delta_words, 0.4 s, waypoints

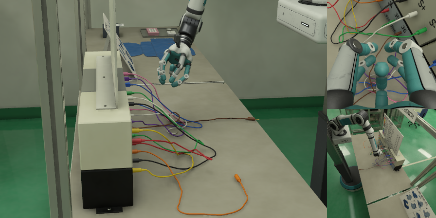R 20 515 1664, -33 68 -66, -45 50 74, 28, tips 0 -24 147, 23 -8 147, 12 17 147, 13 -17 93, -19 -6 147. Base. Camera 716, 0 35 94, 100 0 0

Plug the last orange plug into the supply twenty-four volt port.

R right 28 down 13 near 54 tipaway 2 ccw 28 tipleft 2 open 1i500500500m500500499r500500500l500500500 B500500500
